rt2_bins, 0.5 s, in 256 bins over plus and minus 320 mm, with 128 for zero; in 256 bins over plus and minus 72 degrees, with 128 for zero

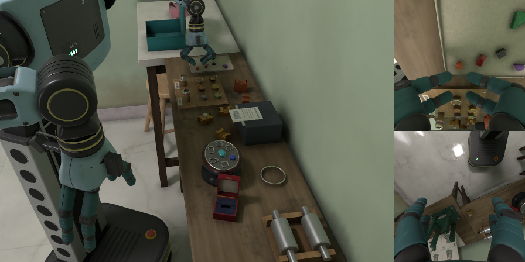R 352 -341 264, 0 0 -100, 0 100 0, 112, tips 19 -66 131, 19 66 131, -19 66 131, -19 -66 131. L 219 523 29, 11 -22 -97, 90 44 0, 20, tips 19 18 109, 19 -18 110, -19 -18 109, -19 18 109. Base. Camera 620 -629 717, -26 72 -64, 95 32 -1

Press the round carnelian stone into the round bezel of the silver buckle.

0 128 128 128 128 128 128 0 128 128 128 128 128 128 128 128 128 128 128 128 128 128 124 128 128 128 208 128 128 128 128 128 128 128 128 128 128 128 128 128 128 128
